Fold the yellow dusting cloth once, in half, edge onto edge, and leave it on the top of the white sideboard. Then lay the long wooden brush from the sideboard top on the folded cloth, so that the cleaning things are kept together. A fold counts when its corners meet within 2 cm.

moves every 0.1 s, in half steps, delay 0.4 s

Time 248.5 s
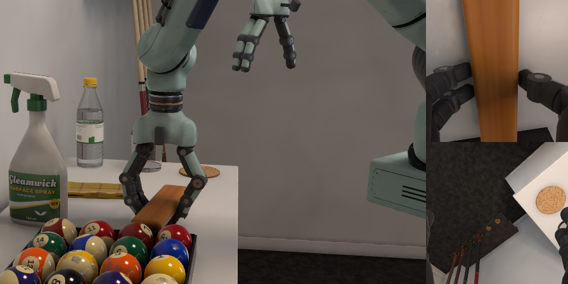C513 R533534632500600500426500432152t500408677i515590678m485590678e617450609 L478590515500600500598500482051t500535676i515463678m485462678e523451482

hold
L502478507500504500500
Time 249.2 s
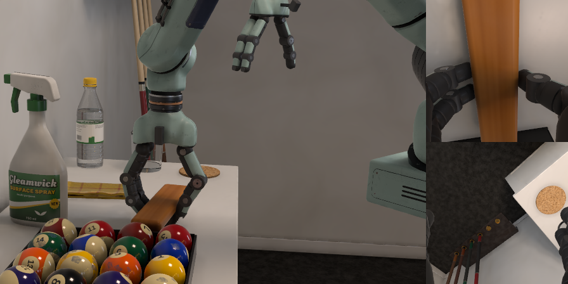C513 R533534632500600500426500432152t500408677i515590678m485590678e617450609 L478586516500600500598500480048t500534676i515464678m485464678e525449482

L486490546500538500500
L483496547500538500500
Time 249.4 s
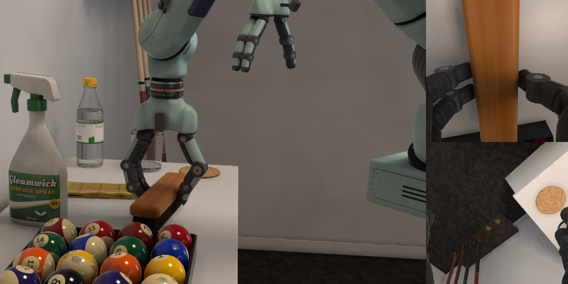C513 R533534632500600500426500432152t500408677i515590678m485590678e617450609 L478582519500600500597500476048t500534676i515464678m485464678e526447483

L481500546500536500500
L479500546500536500500
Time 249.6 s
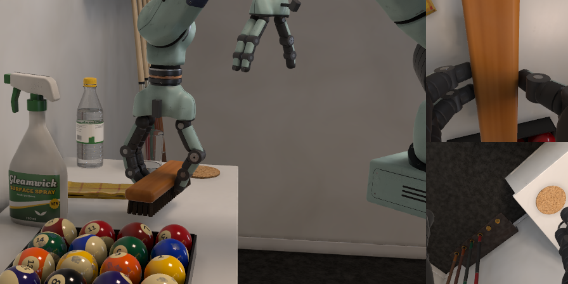C513 R533534632500600500426500432152t500408677i515590678m485590678e617450609 L476578525500600500593500463048t500534676i515464678m485464678e526448484

L476500544500538500500
L470500542502538501500
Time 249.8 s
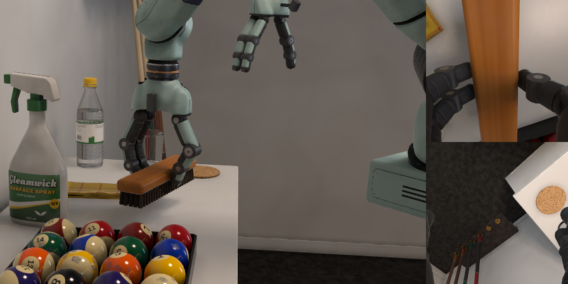C513 R533534632500600500426500432152t500408677i515590678m485590678e617450609 L474578529500600500588500453048t500534676i515464678m485464678e524449486

L467500539501536503500
L463500538499536502500
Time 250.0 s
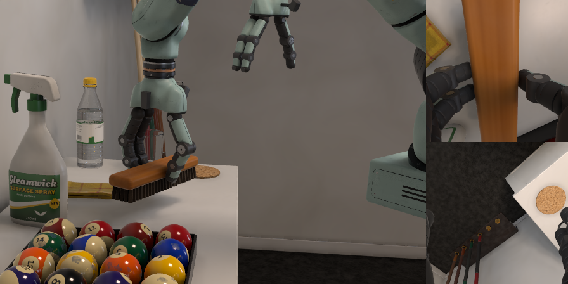C513 R533534632500600500426500432152t500408677i515590678m485590678e617450609 L472578534500600500581500442048t500534676i515464678m485464678e522452488

L462500535500536500500
L459502532500538500500
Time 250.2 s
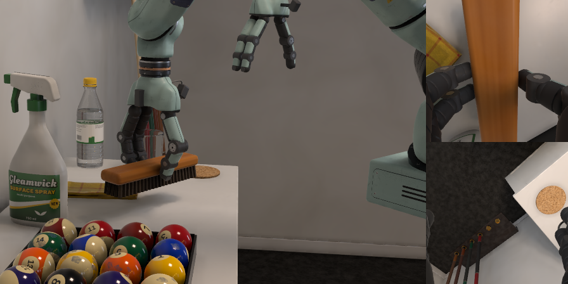C513 R533534632500600500426500432152t500408677i515590678m485590678e617450609 L470578538501600500572499431048t500534676i515464678m485464678e519454490

L456502529502538501500
L458500529502536501500e474538514
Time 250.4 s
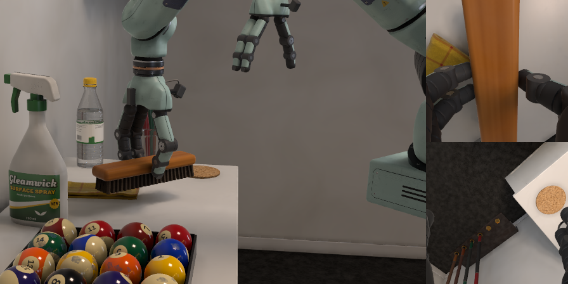C513 R533534632500600500426500432152t500408677i515590678m485590678e617450609 L466578542500600500563500422048t500534676i515464678m485464678e516457493

L456500529499536502500e475540516
L456502529499538502500
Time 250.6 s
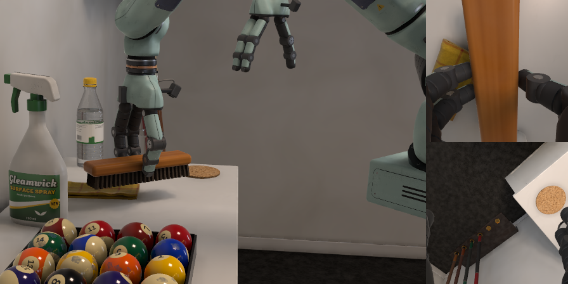C513 R533534632500600500426500432152t500408677i515590678m485590678e617450609 L460578547500600500548500412048t500534676i515464678m485464678e514461495

L457506531499538502500
L459510530500534500500
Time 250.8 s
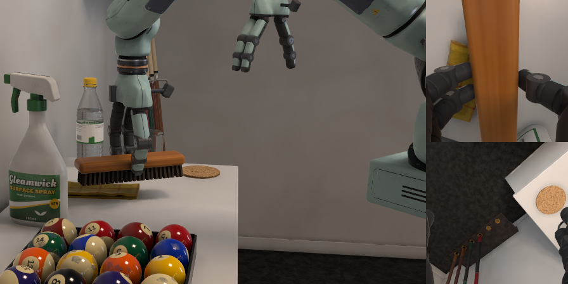C513 R533534632500600500426500432152t500408677i515590678m485590678e617450609 L457579549500600500539500408048t500534676i515464678m485464678e511465496

L464518523500524500500
L472526518501512503500
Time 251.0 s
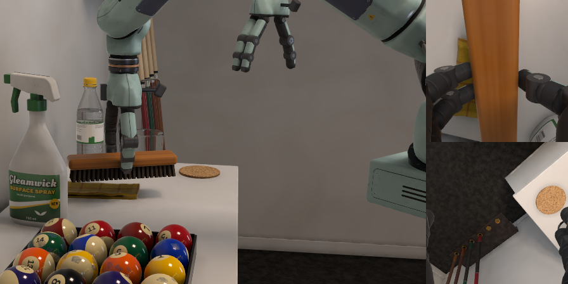C513 R533534632500600500426500432152t500408677i515590678m485590678e617450609 L452579552500600500526500403048t500534676i515464678m485464678e508469499

L483530511501506503500
L492528505
